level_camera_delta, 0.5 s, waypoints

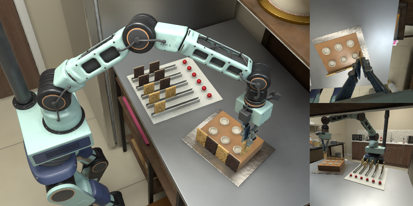R 319 975 659, 8 99 -9, 66 -12 -75, 7. Base. Camera 1140, 0 77 64, 100 -1 0

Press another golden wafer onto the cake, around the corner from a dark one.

R517564464508496507501 B500500500
